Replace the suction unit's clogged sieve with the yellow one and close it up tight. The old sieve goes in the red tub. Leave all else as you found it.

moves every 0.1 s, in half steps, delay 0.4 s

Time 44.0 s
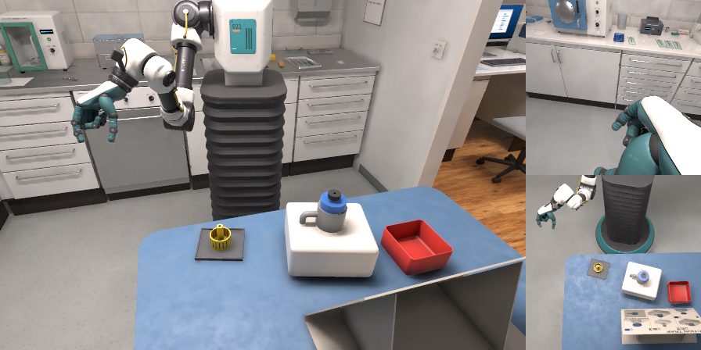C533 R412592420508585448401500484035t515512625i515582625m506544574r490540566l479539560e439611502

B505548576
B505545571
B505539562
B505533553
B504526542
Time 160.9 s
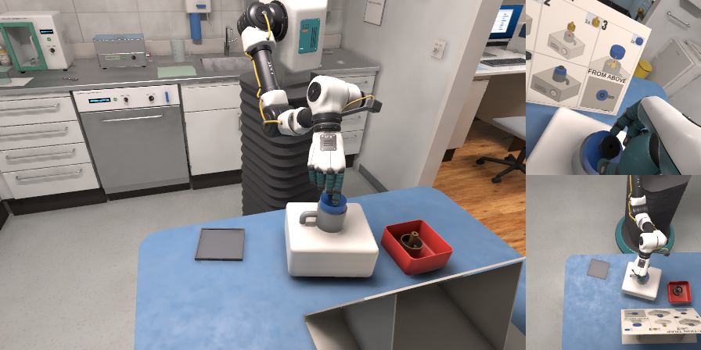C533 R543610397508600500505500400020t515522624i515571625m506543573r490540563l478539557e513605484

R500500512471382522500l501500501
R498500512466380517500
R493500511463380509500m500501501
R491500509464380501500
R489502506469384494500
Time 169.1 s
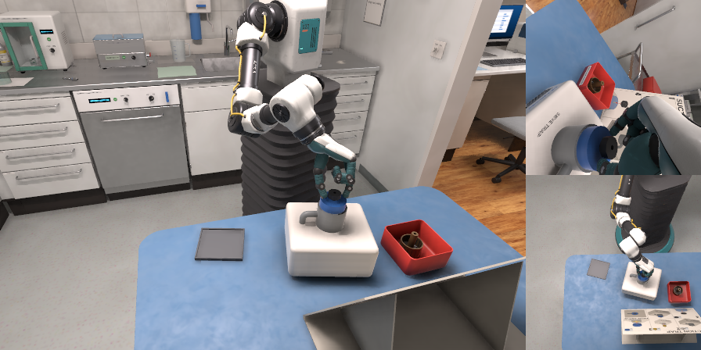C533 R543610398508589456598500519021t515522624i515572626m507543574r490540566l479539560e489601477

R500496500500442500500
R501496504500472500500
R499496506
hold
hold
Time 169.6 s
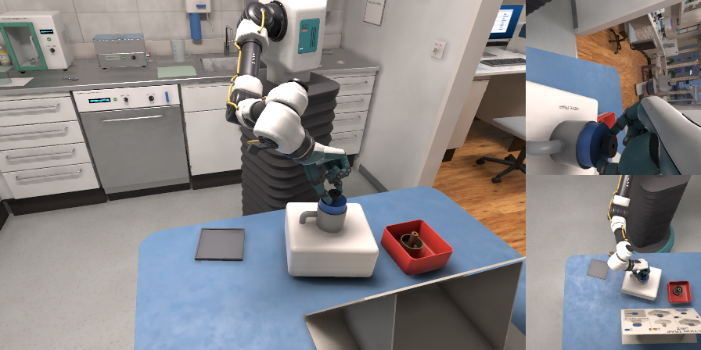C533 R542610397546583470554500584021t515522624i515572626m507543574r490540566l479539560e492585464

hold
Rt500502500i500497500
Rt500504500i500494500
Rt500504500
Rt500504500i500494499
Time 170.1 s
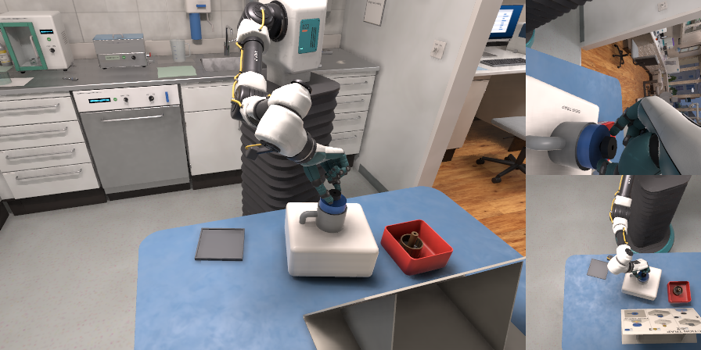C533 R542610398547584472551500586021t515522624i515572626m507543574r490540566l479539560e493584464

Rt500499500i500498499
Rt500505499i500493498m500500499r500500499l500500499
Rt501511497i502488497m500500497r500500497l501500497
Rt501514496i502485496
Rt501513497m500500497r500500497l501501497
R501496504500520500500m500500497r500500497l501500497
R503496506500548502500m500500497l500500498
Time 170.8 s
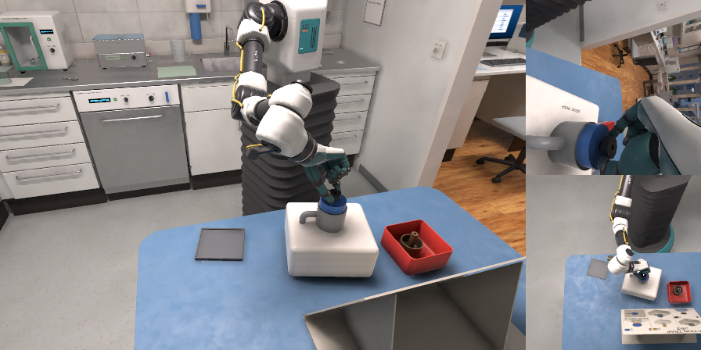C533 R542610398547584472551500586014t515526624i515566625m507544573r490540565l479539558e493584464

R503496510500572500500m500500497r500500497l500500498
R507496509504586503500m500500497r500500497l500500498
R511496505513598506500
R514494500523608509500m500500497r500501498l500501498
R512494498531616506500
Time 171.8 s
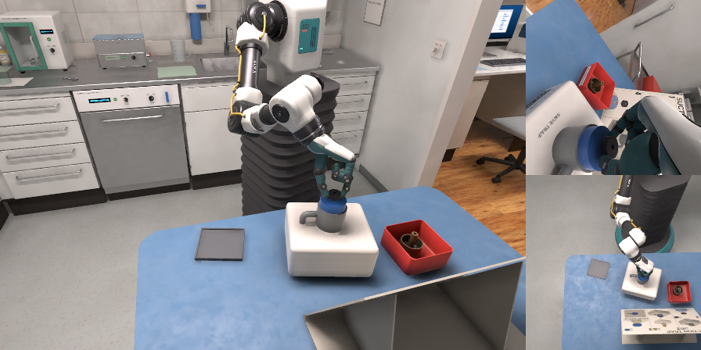C533 R543610398499592462600500498012t514527624i515566625m507544564r491541557l479540552e489601477

R498496500509542493500
R498496500507540493500
R500496500509540493500
R498496500510554487500
R496496501511582476500
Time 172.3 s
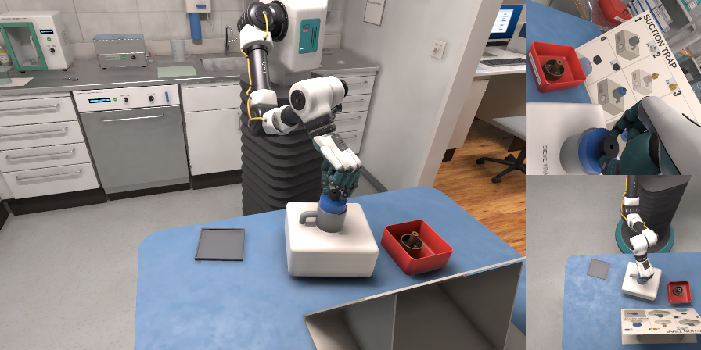C533 R543610397490599489571500430013t515527624i516565625m507545563r490543556l478542551e505603481

R494496501510606468500
R495496505505618463500
R495498507499620462500
R495498509491620463500
R497498510483622466500
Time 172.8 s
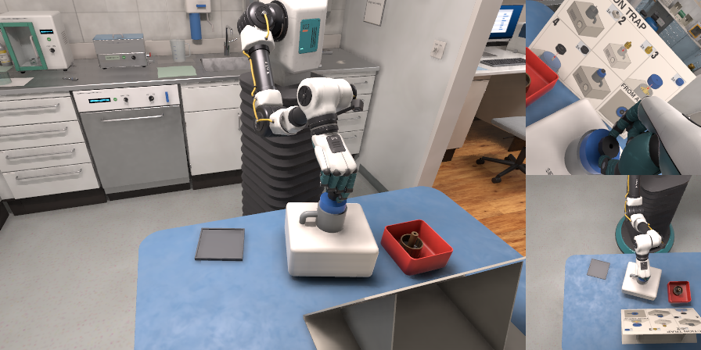C533 R542610397503600500522500402013t515527624i515565625m507545563r490543556l478542551e510604483

R500500512476622471500
R504500514471620476500
R506500513467614482500
R509500511470608490500
R509500507479598495500
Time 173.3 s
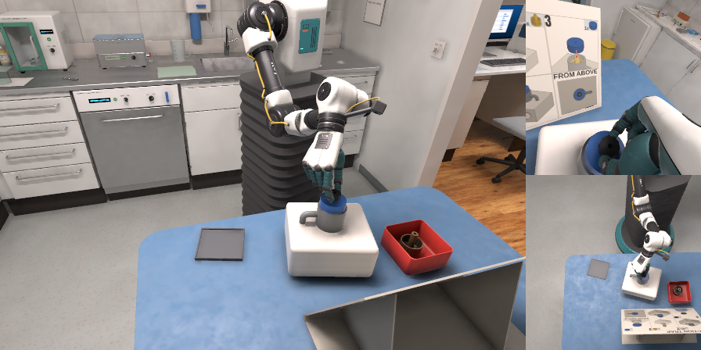C533 R542610397524594476428500430013t515527624i515565625m507545563r490543556l478542551e523606491

R510498503490586499500
R508496503496572501500
R504496501498544500500
hold
R501496504500502498500
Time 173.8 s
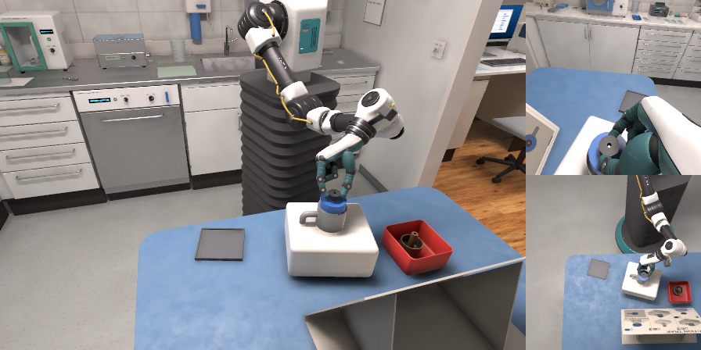C533 R542610398495584447400500510012t515527624i515565625m507545563r490543556l478542551e536596488

hold
Rt502511497i501489497
R500496502500498500500t501505499i501495499
R500496502500494500500t500499500i500501500
R498498502500472500500t500497500i500502500
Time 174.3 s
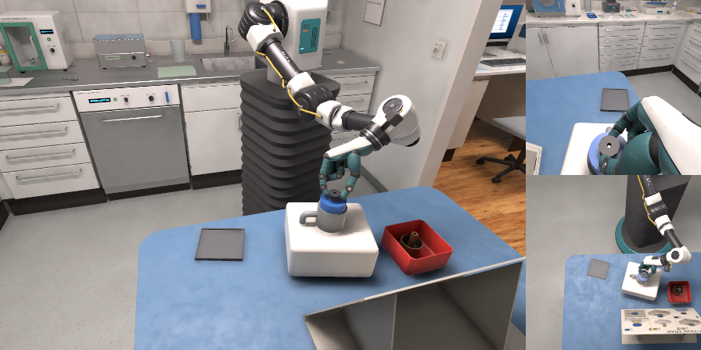C533 R543610398485584448404500529012t515528624i515565625m507545563r490543556l478542551e539589484

R494498503502444500500t500496500i500504500
R492498503506422499500
R490494501514408502500
R492492497525396509500i500501500m500499503r500499502l500499502
R495492493530388516500t500499500i500501500m500499507r500499504l500499503
R499494490529384522500i500501500m500498507r500498507l501498505
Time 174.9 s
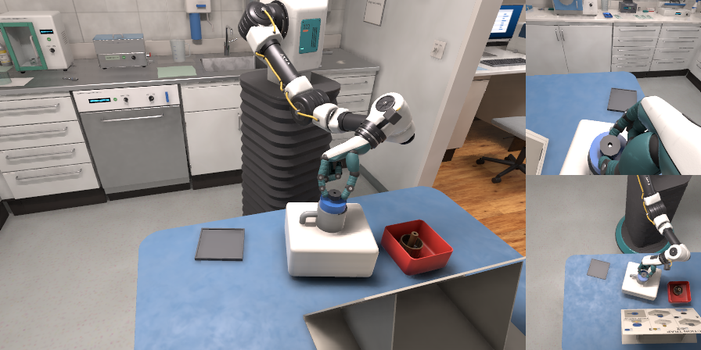C533 R543610398498585447400500504018t515524624i515569625m507545563r490543556l478542551e534599490

R501494494524382527500i500501500m499500506l501499503
R503494496520380532500m499500505r500500503l500500502
R506494499513380537500r500500502l500500502
R508494499505380538500r500500502
R508496503497382539500
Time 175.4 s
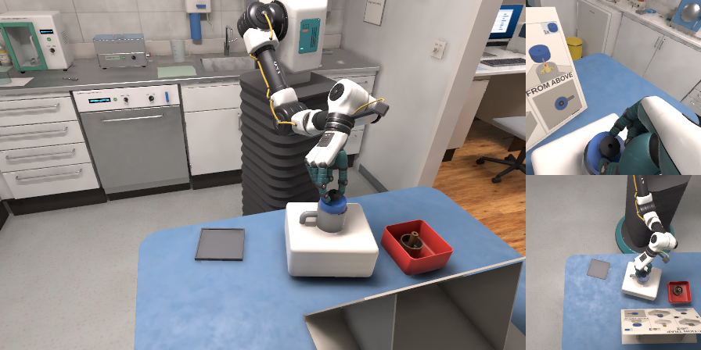C533 R542610397524594475427500431019t515523624i515571625m507543569r490542560l478541554e523606491

R507496505491382538500m500501501r500500502l500500501
R505498507484382534500r500499501l500500501
R503498510478382529500
R501498510471384524500
R498500512468380518500l501499501
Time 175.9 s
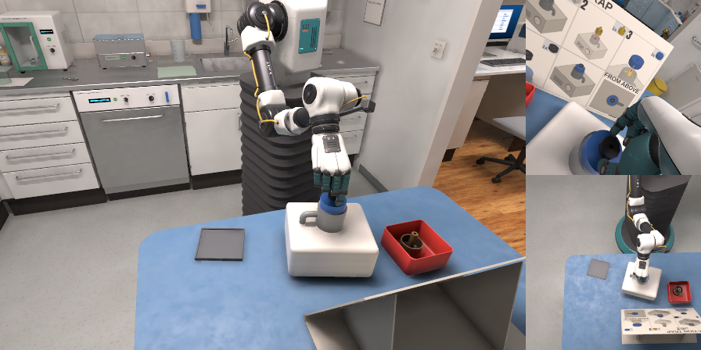C533 R543610397500600500529500404020t515522624i515572625m506543573r490541565l478540558e510604482

R495500511465380511500
R491500511464382505500
R489502509465386496500
R489500506469390492500
R490500499479398491500
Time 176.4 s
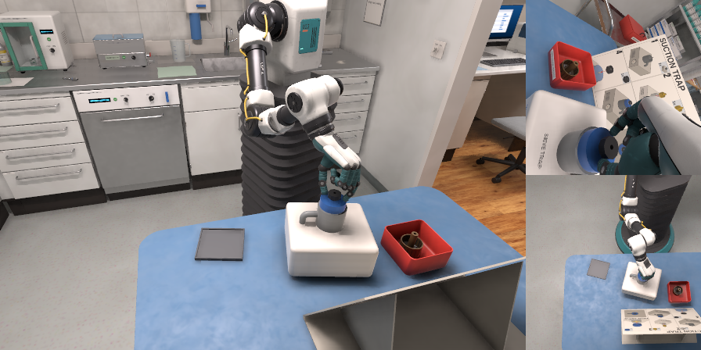C533 R543610398491595470596500473020t515522624i515572625m506544574r490540566l479539559e495602479

R492498497491408493500
R493498495499416496500
R498496498502438498500
hold
R501496506500492502500
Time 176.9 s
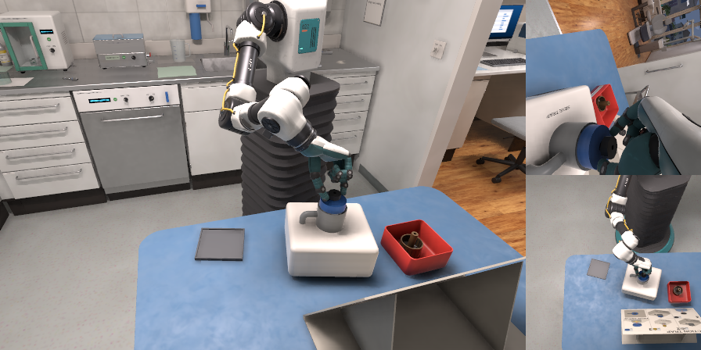C533 R542610398527585454585501553020t515522624i515572625m506544574r490540566l479539559e483596473

R499496506
hold
Rt501504500i500492500
Rt500504500i500490500
Ri499495500
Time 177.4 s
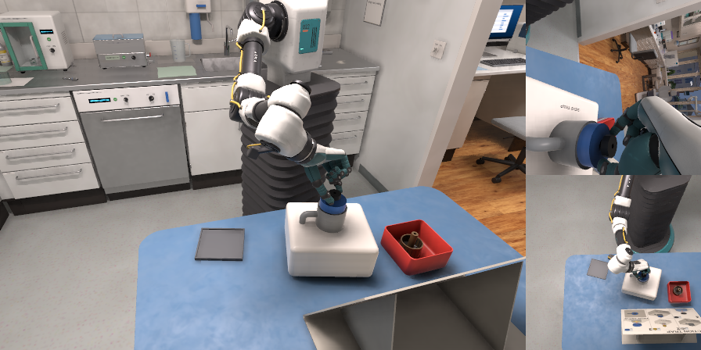C533 R542610398546584470555500584020t515522624i515572625m506544574r490540566l479539559e492585465

Rt500503500i500500499
Ri501494498
Rt501508498i502488497m500500497r500501498l500500498
Rt501513497i502483496r500500497
Ri502485496m500500497r500500497l501500497
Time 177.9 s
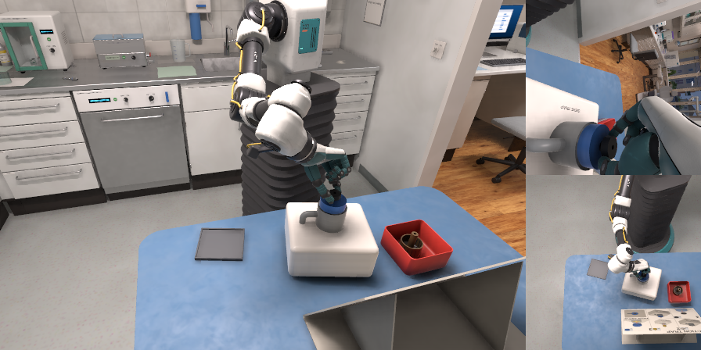C533 R542610398545584470555500583015t515525624i515567626m506544574r490540566l479539559e492585465

R500496502500510500500i502485496m500500497r500500497
R501496504500538500500t501513497m500500497r500500497l501501498
R503498508498566500500m500500497r500500497l500500498
R505496509502584502500t501511497m500500497r500500497l500500498
R509496507513596506500
R512494502523604509500m500500497r500501497l500501498
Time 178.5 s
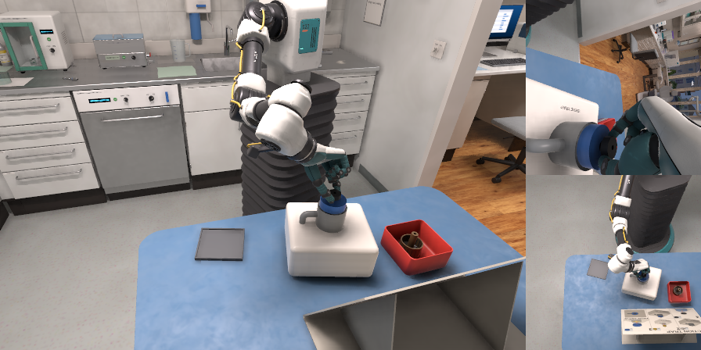C533 R542610398544584468558500581013t515527624i516565625m506544570r490540562l479539556e490588466

R512494498531612508500
R510494497533612502500t502512497m500500497l500501498
R506494497526588499500
R502494500518562496500m500501498r499501499l500501499
R500496500514546496500
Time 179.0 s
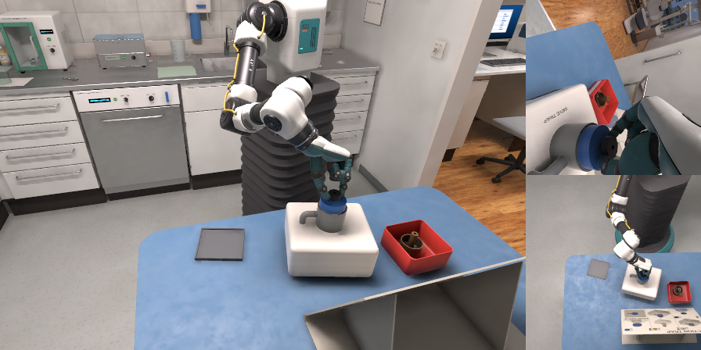C533 R542610398514588455596500529013t515527624i516566626m506544566r490540559l479540553e485599476

R500496502512540496500t501508498i501490497r499501499l500501499
R500496502510538497500t501507499i501491498r500502499
R500496500511546494500t501508498i501490497
R500496498518572486500t501510498i501488497
R498496498521600477500t501511497i502486496
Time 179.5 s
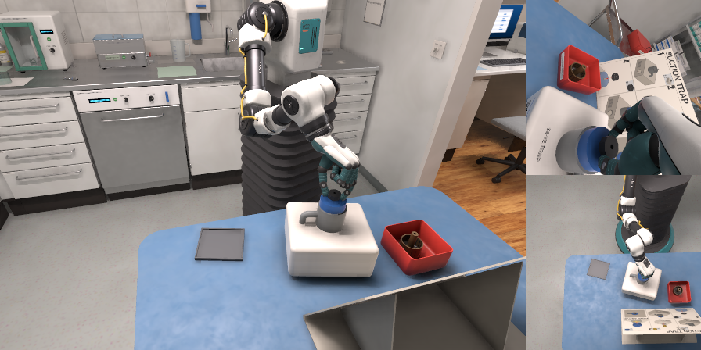C533 R543610397490597476591499459013t515527624i516565626m506545563r490542556l478541551e500603480

R496496499520616469500t501512497
R494496501514618466500i502485496
R494496503508618465500
R495496505501620464500
R495498509493620463500t501513497
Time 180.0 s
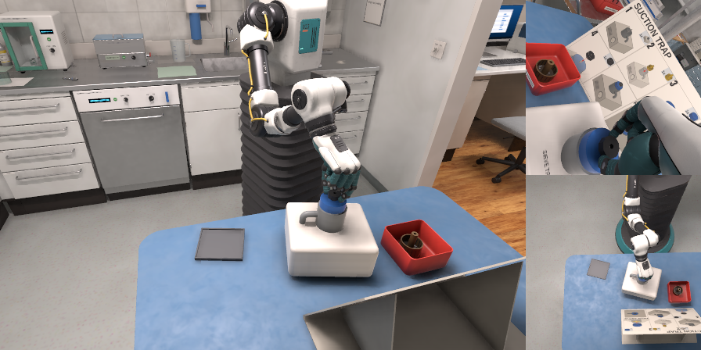C533 R543610397494600496553500415013t515527624i515566625m506545563r490543556l478542551e508604482

R497498510485620464500
R500498512478620469500
R502500514473618475500
R506500513469614482500
R510500513468612486500
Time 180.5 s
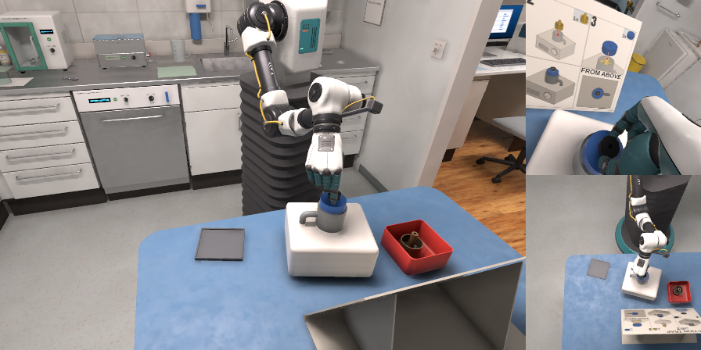C533 R542610397519598493466500406013t515526624i515565625m506545562r490543556l478542551e516606487

R511498509475602493500
R511498505488588498500
R508498501496578501500
R506496501498552500500
hold
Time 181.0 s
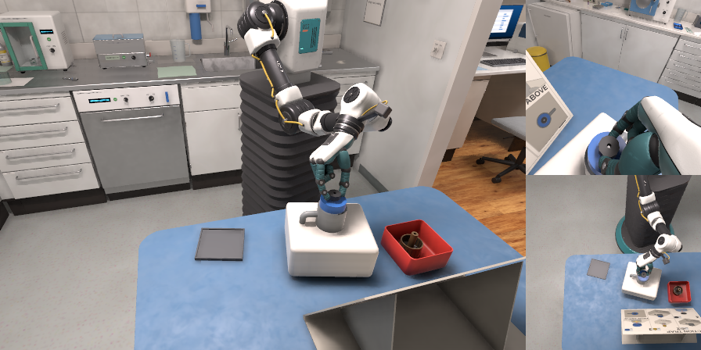C533 R542610398508586450401500484013t515527624i515565626m506545562r490543556l478542551e533601492

R500496502500504498500
hold
hold
R500496502500498500500t502507498i501492498
R500496502500490500500t500501500i500499500
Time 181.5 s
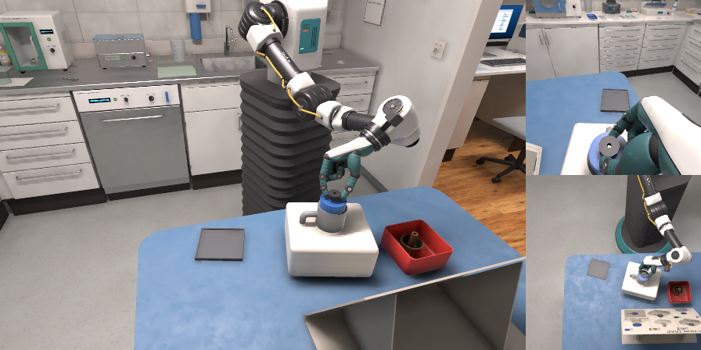C533 R543610398484584448404500529013t514527624i515565626m506545562r490543556l478542551e539589484

R498498502500464500500t500498500i500502500
R494498503500440498500t500496500i500504500
R491498505500422500500t500494500i500506499m500500502r500499502l500499501
R488496504500408500500t501495500m500499505r500498504l500498504
R490498499498396500500t501498500i500503500m500500506r500497505l501497504
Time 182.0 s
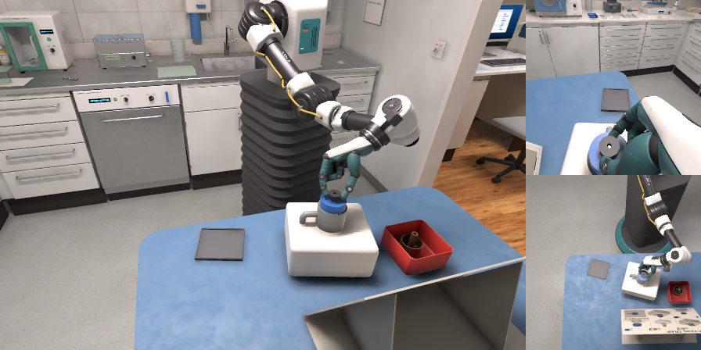C533 R543610398487584447403500525014t513526624i515567626m506545562r490543556l478542551e538592486

R490496497498394500500t501500500m500500506r500499506l501499505
R491496495498396500500i501499500m500500506
R495494495498400500500i500499500m500499504r500500504l501499503
R497496494498404500500i500499500m500499504l500500502
R498494496500410500500m500500502r500500502l500500502
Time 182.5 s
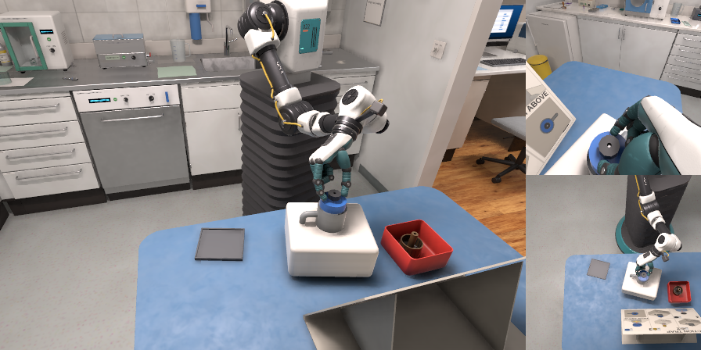C533 R542611398522584451408501461023t514521624i515573625m506544567r490541559l478540554e526608496

R498496496502412500500
R499496494502410500500r500500501
R499498494502418500500
R499494496500448498500
hold
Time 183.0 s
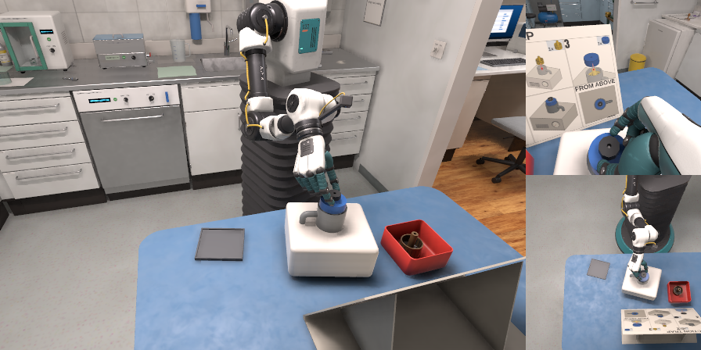C533 R542610397552584485473500404022t515521624i515572626m506544574r490541565l479539559e491611490

hold
hold
hold
hold
hold
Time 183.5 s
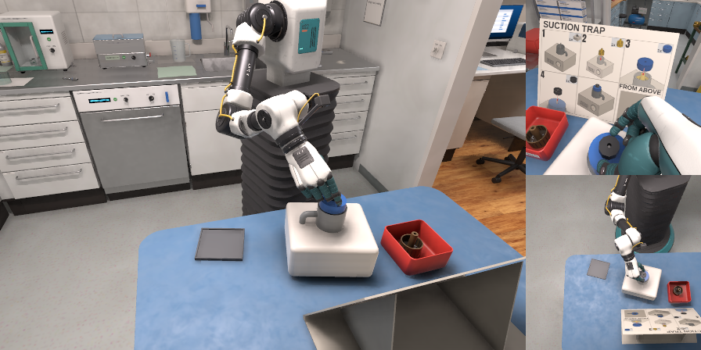C533 R542610397553584510519500402022t515521624i515572626m506544574r490540566l479539559e480605483

R498500500
hold
hold
hold
Rt500507500i500494500
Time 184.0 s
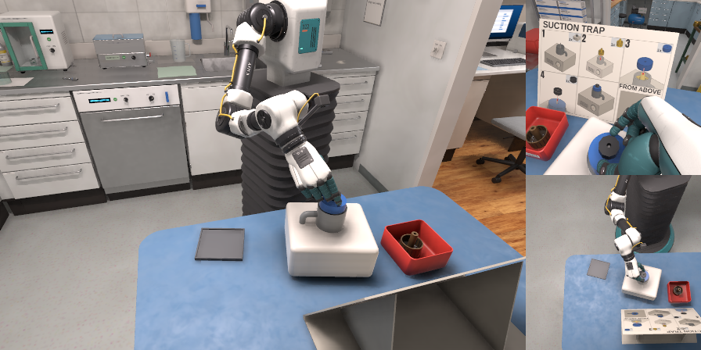C533 R542610397554584510518500402022t515521624i515572626m506544574r490540566l479539559e480604483

Rt500510500
Rt500504500i500494500
Rt500498500i500494500
Rt501505499i501494499
Rt501513497i501488497m500500497r500500497l500500498
R502496504500504500500i501491497l501500497
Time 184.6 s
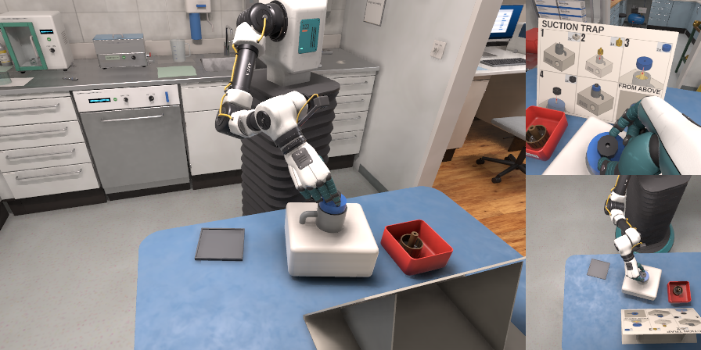C533 R541611397554584510518500402016t515525625i515568626m506544574r490540566l479539559e479604483

R503496508500524500500t501511498i501494498m500500497r500500497
R503496510500546500500m500500497r500500497l501501497
R504496512500558500500i501492498m500500497r500500497
R504496512500562500500t502511497i501489497m500500497r500500497l500500498
R503496510500562502500t504512497i502487496m500500497r500500497l500500498
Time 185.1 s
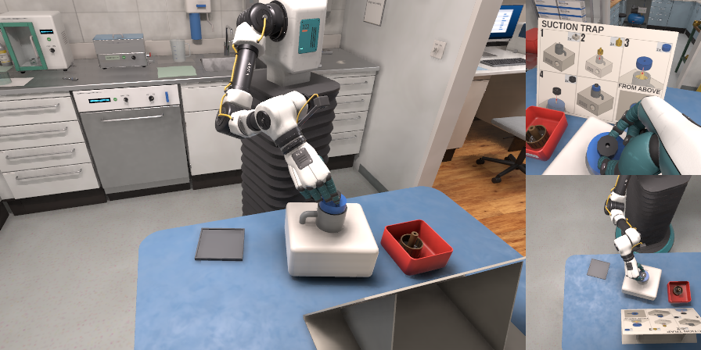C533 R541611397554584509516500401013t515526624i515565625m506544571r490540563l479539557e480606484

R503496508500562502500t504514496i502484495m500500497l500500498
R503496508500562502500t505515496i502482494m500500497r500501497l500501498
R503496508500560500500t506518495i502481493m500500497
R500496502500488500500l500501499
Rm500501498r499501499l500501499
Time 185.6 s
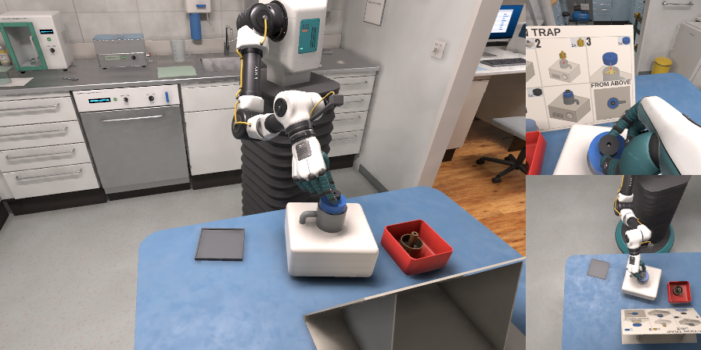C533 R542611398553584486474501403012t513528624i516566626m506544567r490540560l479540554e493612491

Rt507516495
hold
Rt503519494i503483494r500501499
Rt502513497i502488497
R502494504498498500500t501504499i501496499r500501500
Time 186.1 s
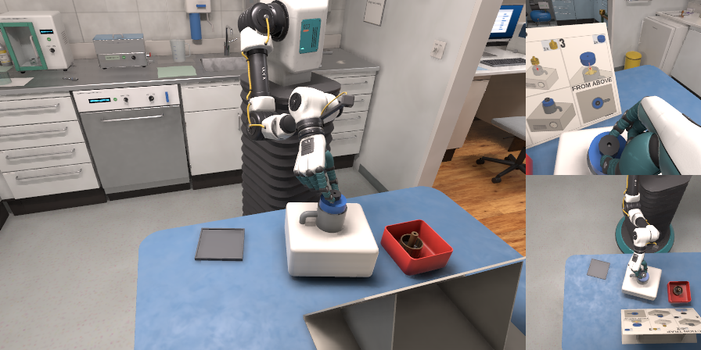C533 R541611398550584479460501408012t515528624i515565625m507545563r490542557l478541551e500613494

R502494502498492500500t501498500i500501500r500499500
R502492500498480500500t501496500i500503500
R500492500498472500500t501495500i500503500
R500494502500478500500
Rm500499502r500500502l500499501
